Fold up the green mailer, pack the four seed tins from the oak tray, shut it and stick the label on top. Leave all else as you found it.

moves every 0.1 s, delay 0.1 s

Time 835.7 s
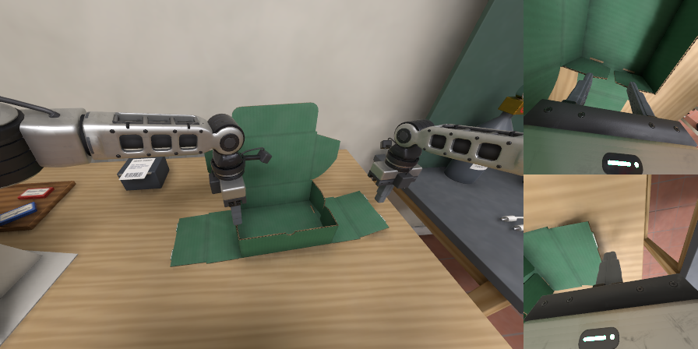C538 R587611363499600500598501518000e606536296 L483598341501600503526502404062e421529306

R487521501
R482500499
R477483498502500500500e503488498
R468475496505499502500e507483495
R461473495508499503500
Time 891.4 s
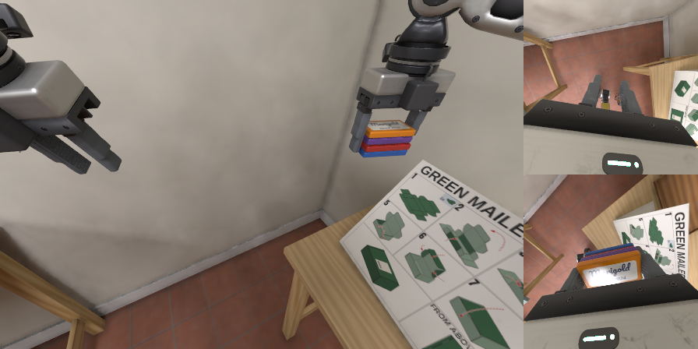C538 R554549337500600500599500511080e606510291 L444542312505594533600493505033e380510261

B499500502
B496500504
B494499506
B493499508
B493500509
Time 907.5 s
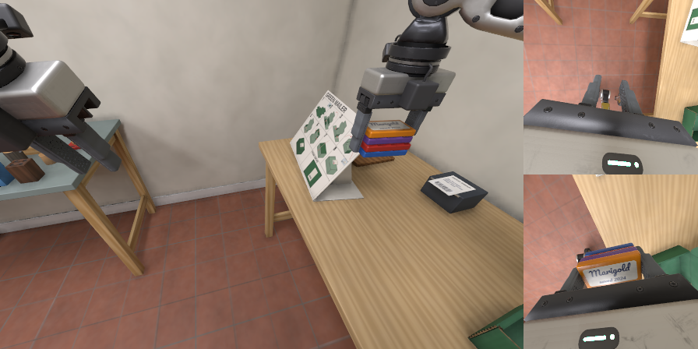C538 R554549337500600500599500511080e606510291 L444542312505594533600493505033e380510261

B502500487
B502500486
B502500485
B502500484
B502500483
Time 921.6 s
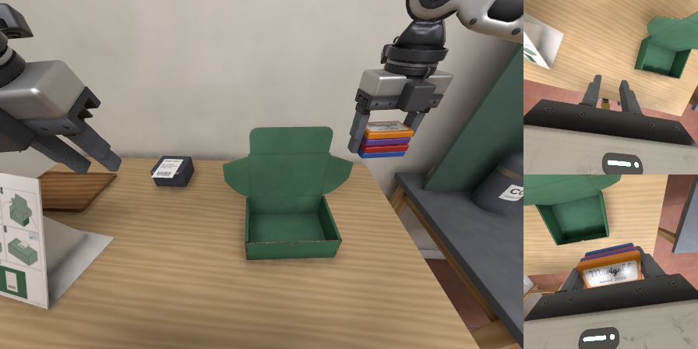C538 R553550337500600500599500511080e606511291 L444542312505594533600493505033e380510261

R472543510500501500500
R469547510500501500500
R469548511500502501500e478513520
R469548511
R469548511501502500500
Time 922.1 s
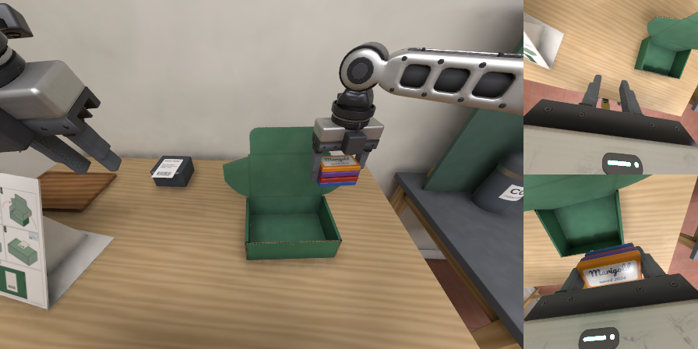C538 R536576343500600499600500508080e594520303 L444542312505594533600493505033e380510261

R469548510501502500500
R470548510
R475551509500501501500
R482554507e477525510
R490556504501501500500
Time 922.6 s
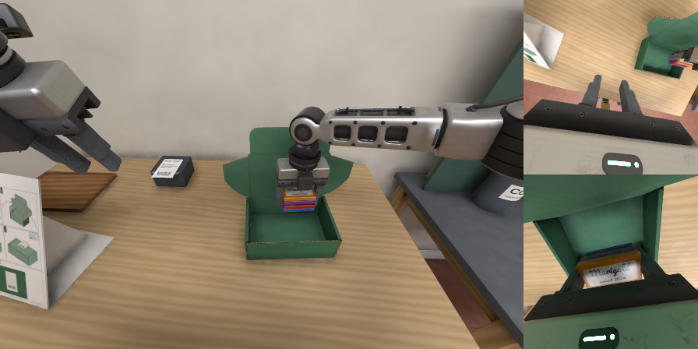C538 R521604348500600499600500505080e579533311 L444542312505594533600493505033e380510261

R496554502
R499545501
R501533501
R501521500
R501514500500500500510
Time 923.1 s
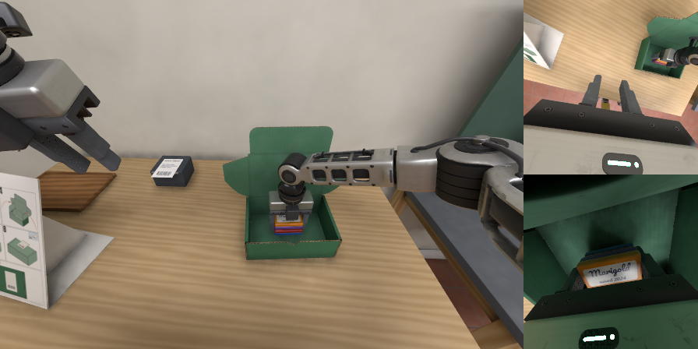C538 R519627348500600500600500505080e574545312 L444542312505594533600493505033e380510261

hold
R500502500
hold
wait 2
R500482500
R500463500e508478501
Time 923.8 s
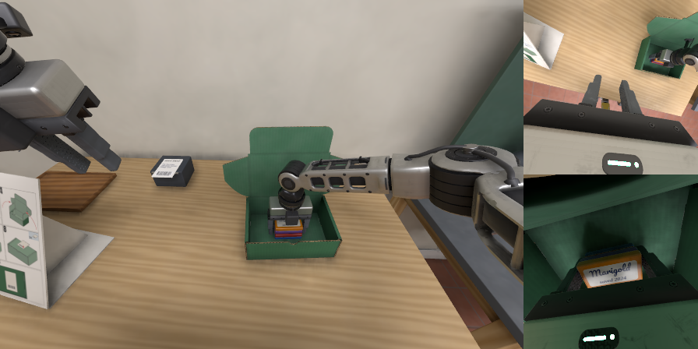C538 R519629348500600500600500505090e575545312 L444542312505594533600493505033e380510261

R501449500e509469501
R504445499500499500500e512468499 L501501502500502500522
R511447499500491500500 L508505512498510502500
R520453499499482500500 L516510523497519504500
R529461499498474500500 L522514533496526505500
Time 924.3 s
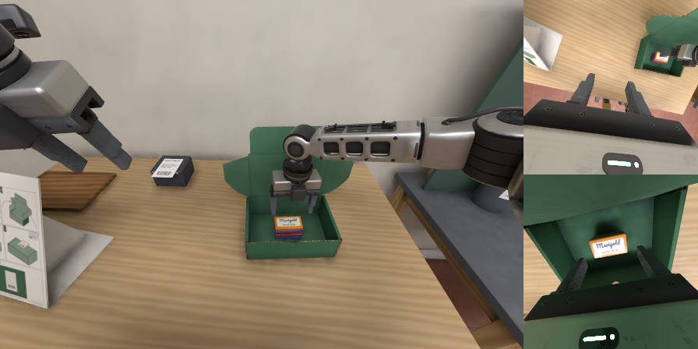C538 R523602348500600501599500514090e583529310 L446543315506595531600495495055e383510267

R535465498499469501500 L525516538495531505500
R537467498499468501500 L526517539495533506500e528498538
R538468499499467500500 L526517539496533506500e531499537
R537469501499467500500 L525517540496533506500
R535471505499467500466 L524517540495533506500
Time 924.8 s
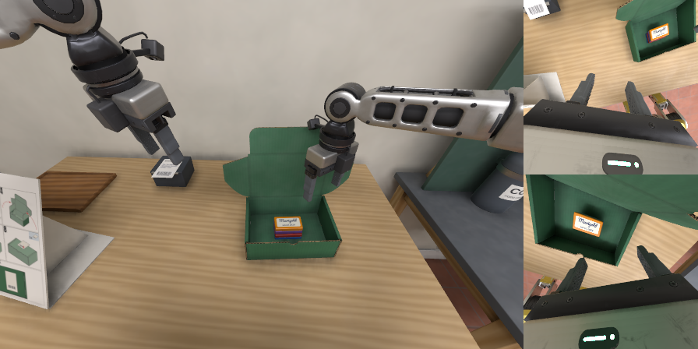C538 R542583348499600499575501566090e598523301 L459552336510598516580502440055e398510287

R529473515499467500500 L525517540495533506500
R524475524499467500500e495491502 L525516540496533506500
R519478533500467500500e485491509 L524516540496533505500
R515481538500468500500e477494514 L522515539496531505500
R511484536500472500500 L519514533497527505500
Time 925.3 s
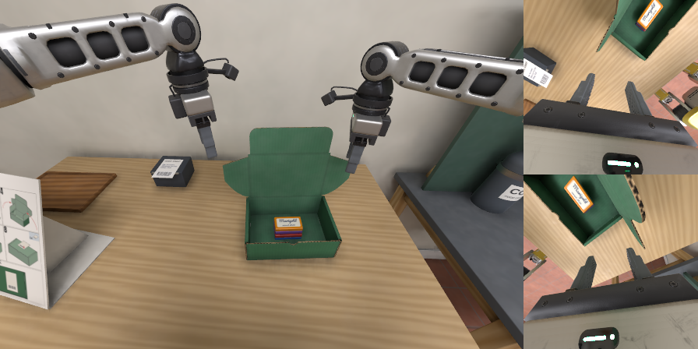C538 R556569360499600497523503597056e595519303 L472561358505600501530499405055e426516304

R509488529500478500500 L515511526498522504500
R505494516500487499500 L509505515499513503500
R501498506 L503501506
hold
hold
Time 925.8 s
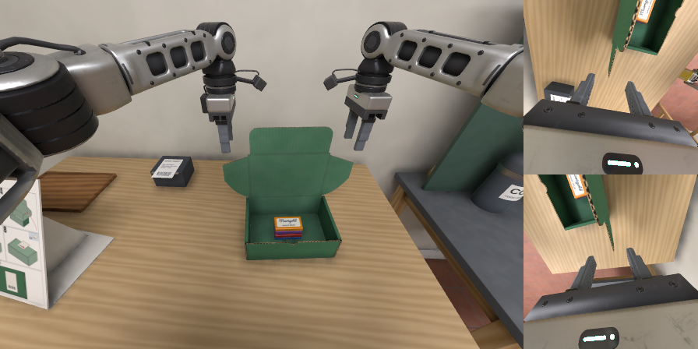C538 R558565370500600496496504600056e587519307 L478565367500600497504497400055e441519307

hold
hold
L500499500
hold
L500499500
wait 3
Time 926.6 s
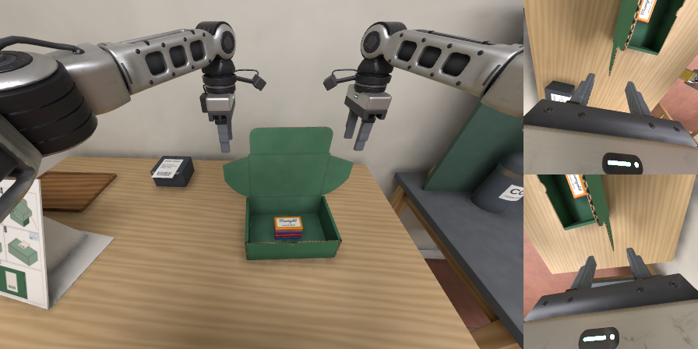C538 R558565370500600497496503600056e587519307 L478565367500600497504497400055e441518307

R500510500 L500510499
R500519500499500500500 L500519499499500500500
R500524501 L499524499498499500500
R499524501499499501492 L500524499499499500492
R499530499 L500530498e494512501
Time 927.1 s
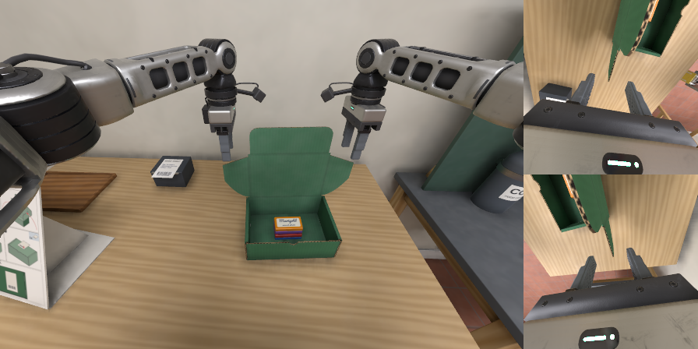C538 R558573370500600496496504600055e588522307 L478573367500600495505495400053e440522308

R500534498 L500534498e494514501
R500523499 L500523499e497511501
L499508500e498504500
R500500499 Le499500500
R500500499500500500460 L500499500500500500460
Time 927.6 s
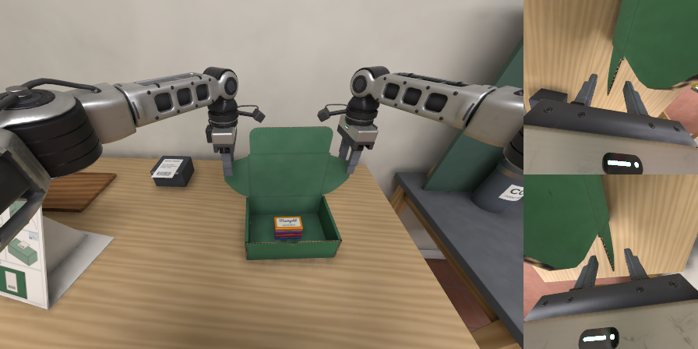C538 R558584370500600495495505600048e589528307 L477584366500600496505496400047e438527308

R500500500500500500460 L501500500499500500460
R500500500500500500460 L501500500500500500460
R500500500500500500488
hold
hold
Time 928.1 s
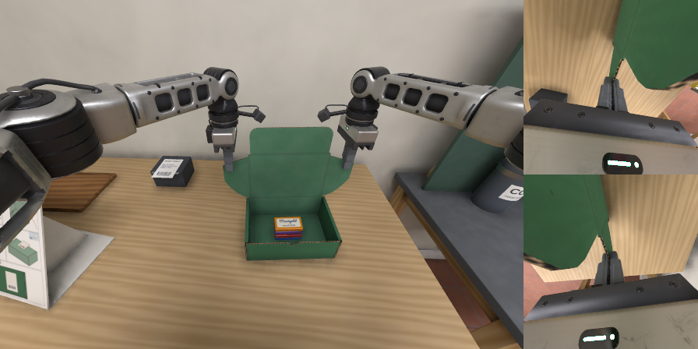C538 R558584370500600495495505600002e589528307 L478584366500600496505496400002e438527308

R500500494502508499500 L500499494502493500500
R500500488505516499500e519494489 L501499488504485500500
R499500486504521499500 L502499486504479500500
R498500488501524500500 L503500488501475500500e489495497
R496500489499526500500 L504500489499473500500e495494498
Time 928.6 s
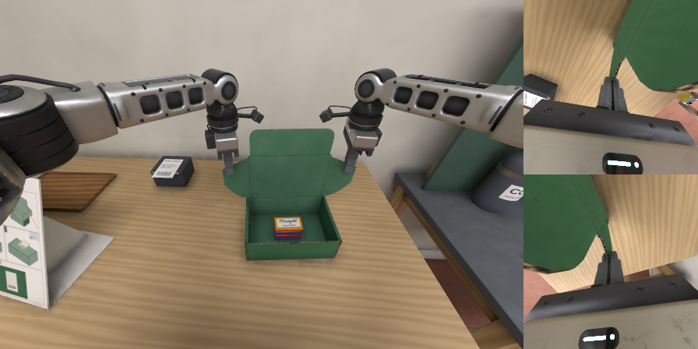C538 R558584365500600501524499597002e596526303 L478584361500600501534501406002e431525307

R495500489499528500500 L505499489499473500500
R494500489500528500500 L507499489500472500500
R493500489500528500500 L508500490500472500500
R492500490499528500500 L509500492500472500500
R491500492499528500500e499496500 L510499492500472500500e502495499
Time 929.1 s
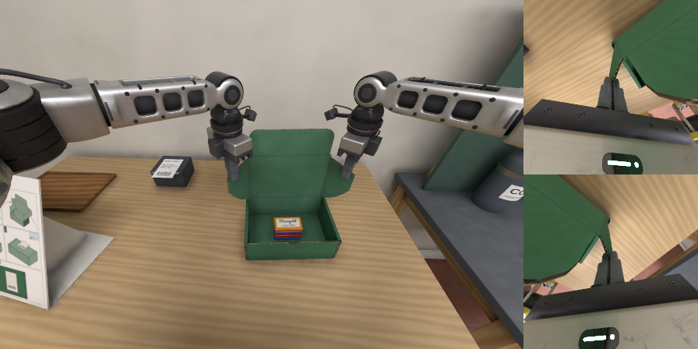C538 R555584359500600501566500575002e598526301 L482584356500600500572500431002e429524307

R490500493500527500500e498495500 L511499493500472500500e504495500
R489500493500528500500e498497501 L511500494500472500500e507496501
R489500493500528500500e498498501 L512501495501472499500
R489501493502527500500e500498500 L512501495502473499500
R489502493504525501500e503499498 L512501494504475499500
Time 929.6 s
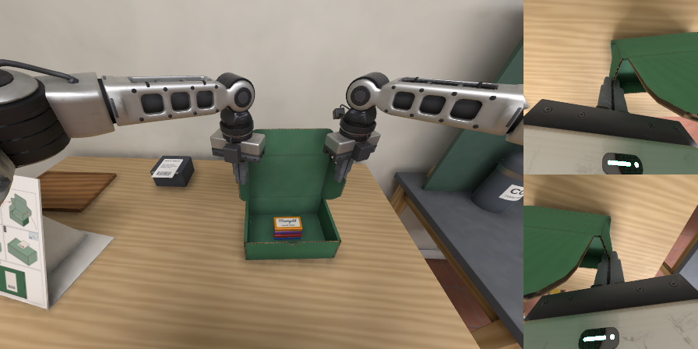C538 R549584355500600502596499528002e598524301 L488584352500600502598500482002e432522307

R489503492506523502500e505498496 L511503493507477499500
R491506490510520502500 L509506490511481499500
R494509487514515502500 L507508487515485499500
R498513484519508502500 L504512484520491499500
R501517482523503502500 L502516482524497501500
